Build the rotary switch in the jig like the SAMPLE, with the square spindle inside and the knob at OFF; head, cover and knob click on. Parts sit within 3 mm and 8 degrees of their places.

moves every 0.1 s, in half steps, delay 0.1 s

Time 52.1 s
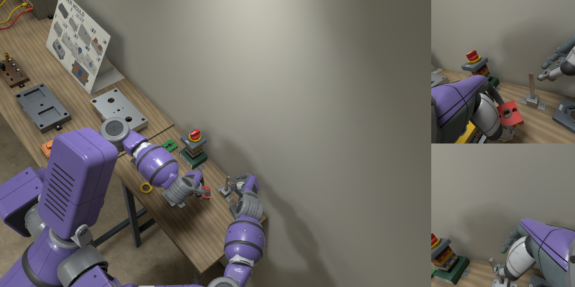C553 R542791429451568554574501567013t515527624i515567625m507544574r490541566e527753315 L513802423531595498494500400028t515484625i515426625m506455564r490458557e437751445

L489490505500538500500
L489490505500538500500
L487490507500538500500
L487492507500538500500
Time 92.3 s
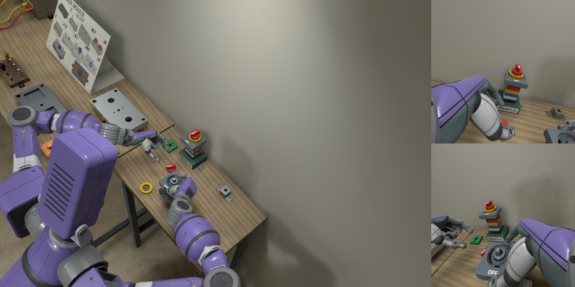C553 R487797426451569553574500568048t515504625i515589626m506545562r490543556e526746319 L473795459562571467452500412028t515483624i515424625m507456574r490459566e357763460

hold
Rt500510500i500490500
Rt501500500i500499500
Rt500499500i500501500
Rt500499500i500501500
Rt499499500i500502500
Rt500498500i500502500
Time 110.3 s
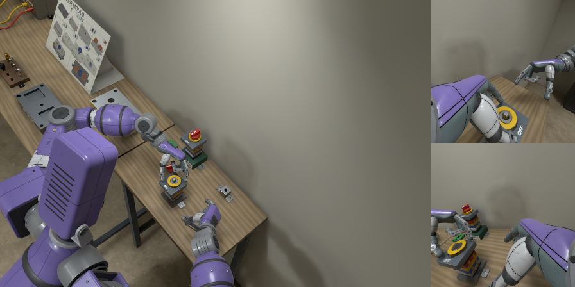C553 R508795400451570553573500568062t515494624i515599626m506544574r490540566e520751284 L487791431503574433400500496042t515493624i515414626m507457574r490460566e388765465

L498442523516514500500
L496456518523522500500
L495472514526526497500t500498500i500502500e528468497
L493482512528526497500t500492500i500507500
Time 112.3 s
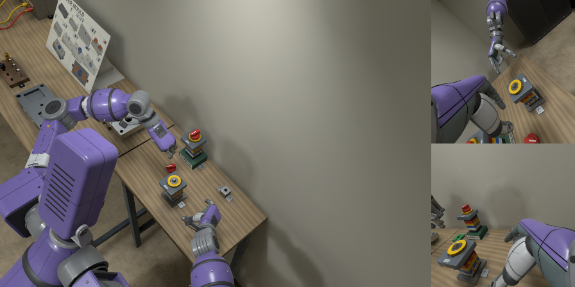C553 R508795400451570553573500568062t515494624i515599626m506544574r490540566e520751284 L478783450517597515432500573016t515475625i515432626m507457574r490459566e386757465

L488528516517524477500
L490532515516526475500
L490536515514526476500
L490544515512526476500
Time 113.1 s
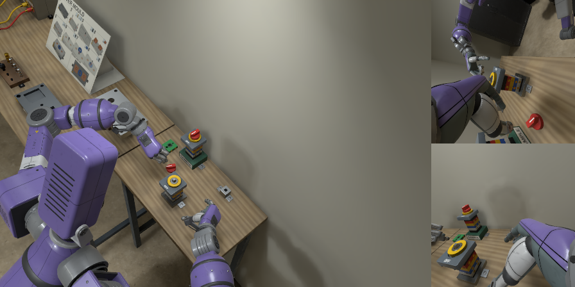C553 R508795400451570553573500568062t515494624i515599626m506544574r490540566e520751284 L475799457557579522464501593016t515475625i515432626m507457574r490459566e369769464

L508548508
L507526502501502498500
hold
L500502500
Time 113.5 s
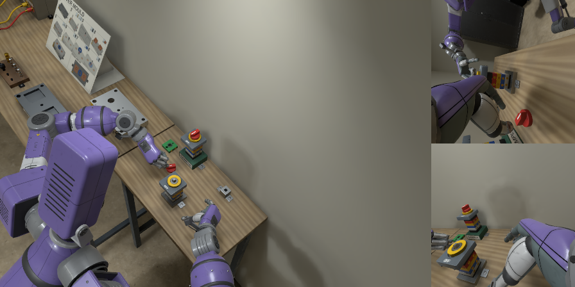C553 R508795400451570553573500568062t515494624i515599626m506544574r490540566e520751284 L476808459564574520470500595016t515475625i515432626m507457574r490459566e369774463

hold
L501504502
L507516502
L514530505
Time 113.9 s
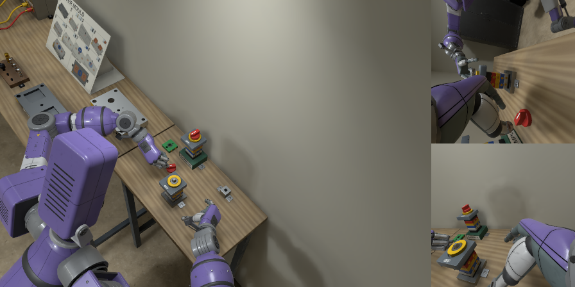C553 R508795400451570553573500568062t515494624i515599626m506544574r490540566e520751284 L477809459564574520470500595016t515475625i515432626m507457574r490459566e369774463

L516538506501500502500
L518536506
L514530505e513506501
L511522503
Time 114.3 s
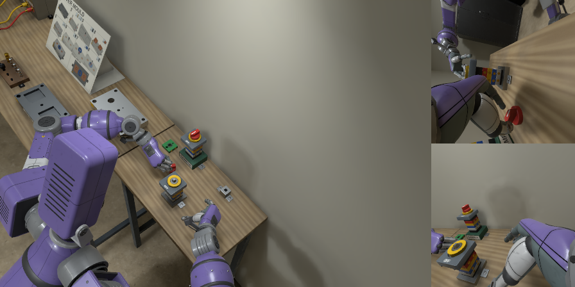C553 R508795400451570553573500568062t515494624i515599626m506544574r490540566e520751284 L480817460563575520470500595016t515475625i515432626m507457574r490459566e372777463

L506512500
hold
hold
Lt500496500i500504500
Lt500494500i500506500
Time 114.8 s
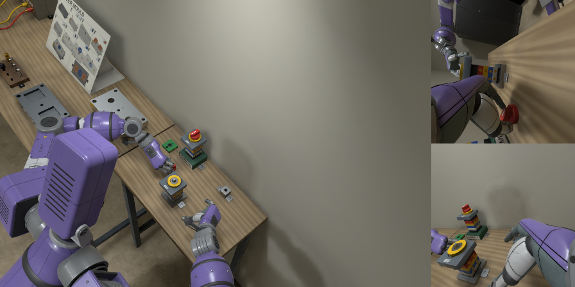C553 R508795400451570553573500568062t515494624i515599626m506544574r490540566e520751284 L481819460563575520470500595016t515475625i515432626m507457574r490459566e374778463

Li500506500
Lt500495500i501507500
Lt500495500i501506500
Lt500495500i501507500
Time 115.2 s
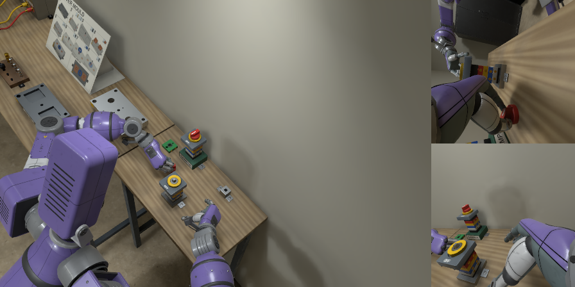C553 R508795400451570553573500568062t515494624i515599626m506544574r490540566e520751284 L481819460563575520470500595007t515469625i516438626m507457574r490459566e374778463

Lt500499500i500504500
Lt501493498i501508497r500500499
Lt501486495i502514494m500500497r500500497
Lt502481493i503517492
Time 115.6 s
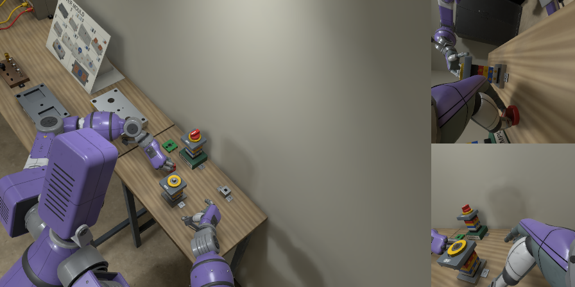C553 R508795400451570553573500568062t515494624i515599626m506544574r490540566e520751284 L481819460564575520470500595003t515468625i516442626m507457574r490459566e374778463

L500498500i503516493m500500497r500500497
L500486500i503517494m500500497r500500497
L500474500m500500497
L500466500i503518493m500500497r500500497
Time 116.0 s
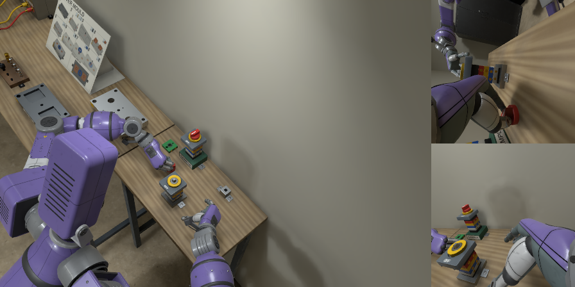C553 R508795400451570553573500568062t515494624i515599626m506544574r490540566e520751284 L481818460564575520470500595001t515466624i516442625m507457570r490459562e374777463

L500466500
L500478500m500500497r500499497
L498492501
hold
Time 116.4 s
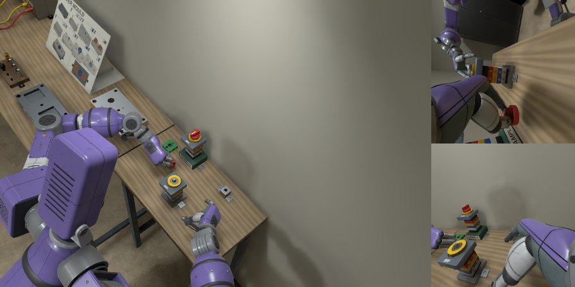C553 R508795400451570553573500568062t515494624i515599626m506544574r490540566e520751284 L481812460563575520470500595001t515466624i518443626m507457567r490459559e374775463

L500500500m500499498r500499498
L502496499
L501474498
L500448494500498500500
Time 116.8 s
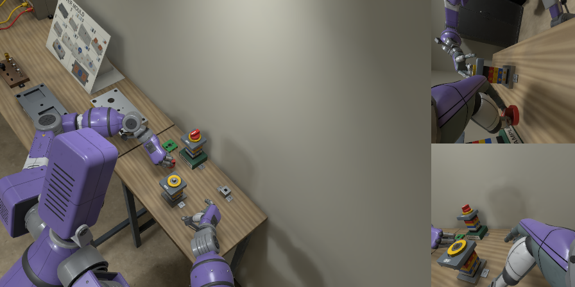C553 R508795400451570553573500568062t515494624i515599626m506544574r490540566e520751284 L481811460563575520470500595002t515466624i518443626m507456564r490458556e374775464

L503424481500494500500e499468504
L505412465498488499500m500499499r500499500e499460504
L509414448495480497500
L511426433495474497500
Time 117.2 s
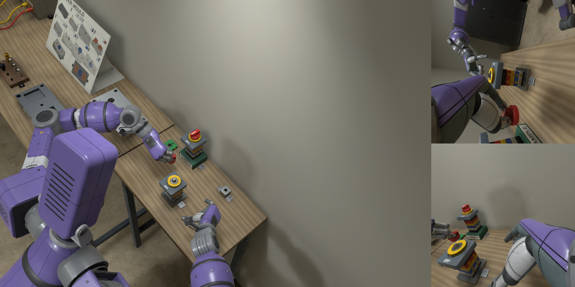C553 R508795400451570553573500568062t515494624i515599626m506544574r490540566e520751284 L482796456563574523466501594002t515466624i518443626m507455564r490457556e374769464

L514440420495468497500
L514456413493464496500
L513476416493466496500t503483495
L513492424493470496500
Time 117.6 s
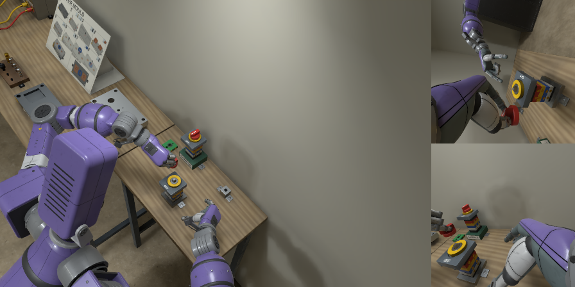C553 R508795400451570553573500568062t515494624i515599626m506544574r490540566e520751284 L485783441558574534445504584002t515466624i518443626m507455563r490457556e376762465

L511508441495478495500
L506520467497488497500
L502516485
L501506496
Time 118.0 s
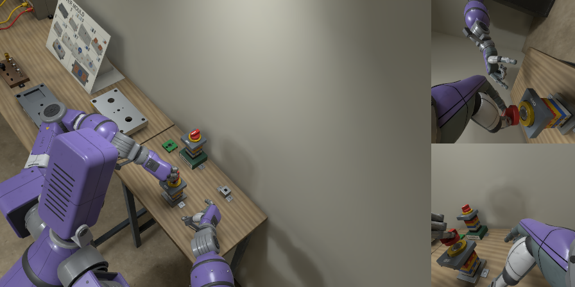C553 R508795400451570553573500568062t515494624i515599626m506544574r490540566e520751284 L487784428554574541433509573002t516466625i518443626m507455563r490457556e383762465

Lt504482494
hold
hold
L499502502499498498500
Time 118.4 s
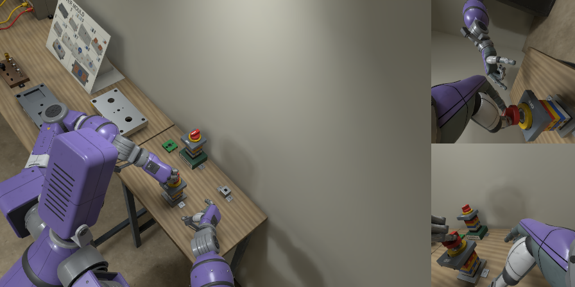C553 R508795400451570553573500568062t515494624i515599626m506544574r490540566e520751284 L487785428554574541432509573002t516466625i518443626m507455563r490457556e384763465

L499502502501496498500
L499504502501496498500
L500508500
L500510500e496500501
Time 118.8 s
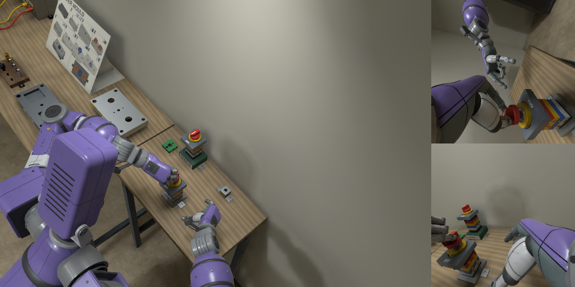C553 R508795400451570553573500568062t515494624i515599626m506544574r490540566e520751284 L487785428554573542431510572003t517466625i518443626m507455563r490457556e383763465

L500510500e496498501
L500508500
L500508500
hold
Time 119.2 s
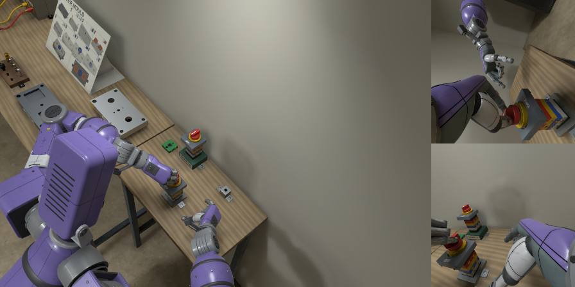C553 R508795400451570553573500568062t515494624i515599626m506544574r490540566e520751284 L487787428554573542431510572003t517466625i518443626m507455563r490457556e383764465

hold
hold
L500506500
L500512500500498500500
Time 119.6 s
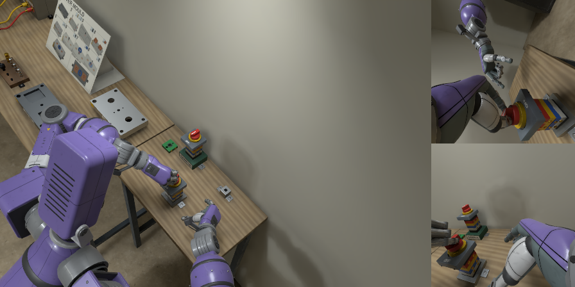C553 R508795400451570553573500568062t515494624i515599626m506544574r490540566e520751284 L487788428554573542431510572002t516466625i518443626m507455563r490457556e383764465

L500516500500494500500
L502520499499492502500
L502522499499492502500t507483494
L502526501499492502500
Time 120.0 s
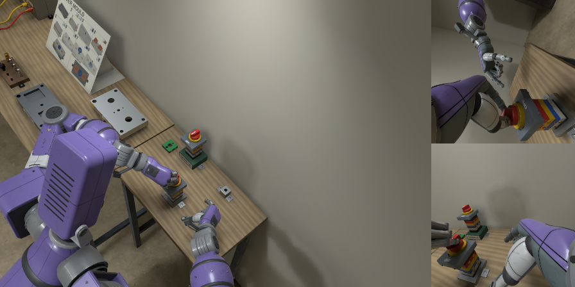C553 R508795400451570553573500568062t515494624i515599626m506544574r490540566e520751284 L487789428553572544429510569002t513465624i517443626m507455563r490457556e384765465

L501528502499492502500t504483494
L501530502499494504500
hold
hold
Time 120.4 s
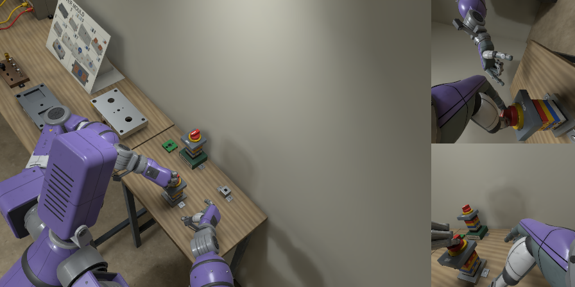C553 R508795400451570553573500568062t515494624i515599626m506544574r490540566e520751284 L487789428552571547426511566002t512465624i517443626m507455563r490457556e385766465

hold
hold
L501522504498504507500
L501514504498510507500
L499506504500512506500
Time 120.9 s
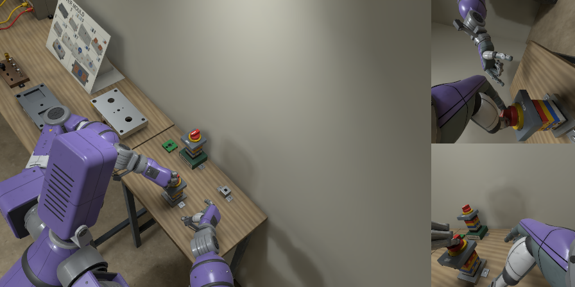C553 R508795400451570553573500568062t515494624i515599626m506544574r490540566e520751284 L487789428553572546427511567002t512465624i517443626m507455563r490457556e385766465

L499500504499510504500
L501496502499506502500
L501490502
L500490500
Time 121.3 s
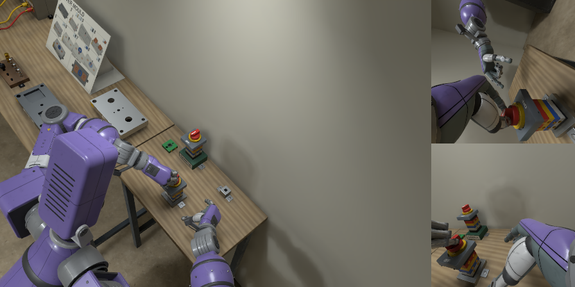C553 R508795400451570553573500568062t515494624i515599626m506544574r490540566e520751284 L487789428554573542431510571002t515466624i518443626m507455563r490457556e383764465

Lt500483494
hold
hold
L500498500
L500502500t500487496i501514495
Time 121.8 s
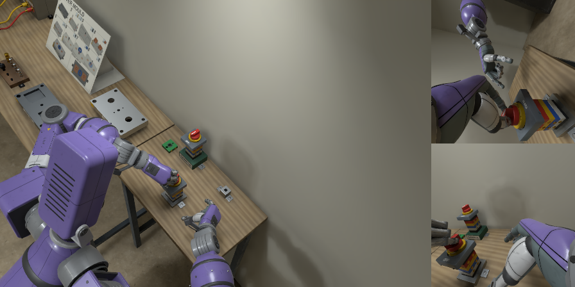C553 R508795400451570553573500568062t515494624i515599626m506544574r490540566e520751284 L487788428554573542431510572002t515466624i518443626m507455563r490457556e383764465

Lt500496499i500505499
Lt500501500i500499500
Lt500501500i500499500
Lt500501500i500498500
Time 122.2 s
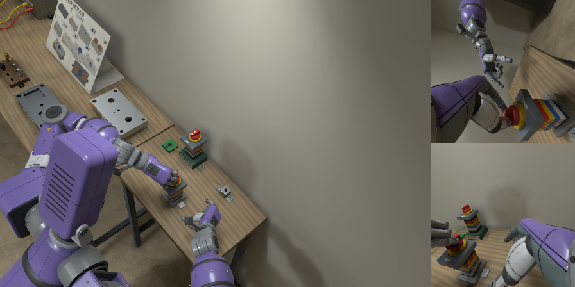C553 R508795400451570553573500568062t515494624i515599626m506544574r490540566e520751284 L487788428554573542431510572005t515468625i518441626m507455563r490457556e383764465

Lt500502500i500498500
Lt500505499i500494499m500501502r500501501
Lt500509499i499491499m500501505r500501505
Lt500506500i498492500m500500506r500503507
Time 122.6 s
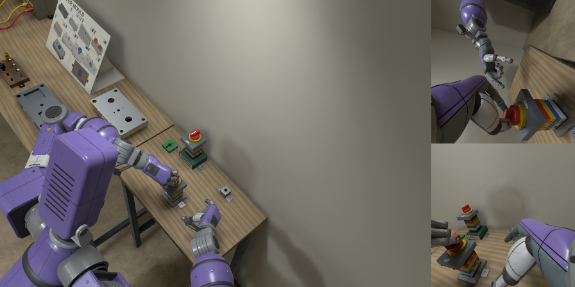C553 R508795400451570553573500568062t515494624i515599626m506544574r490540566e520751284 L487788428554573542431510572010t515471624i518437626m507455564r490457556e383764465

Li498495500m499500506r500502507
Lm499500505r500501505
Lm500500502r500500503
Lm500500502
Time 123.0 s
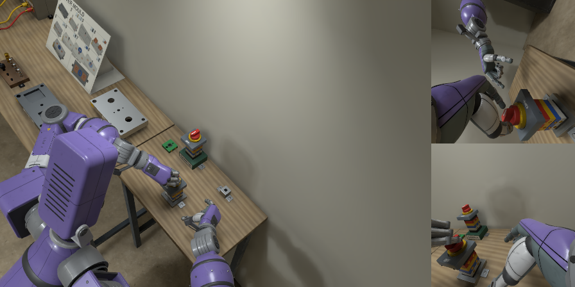C553 R508795400451570553573500568062t515494624i515599626m506544574r490540566e520751284 L487788428554573542431510572018t515476624i516430625m506456571r490460565e383764465

Lm500500502
hold
L498496499
L492474494m500501501
L482454494
L471468522
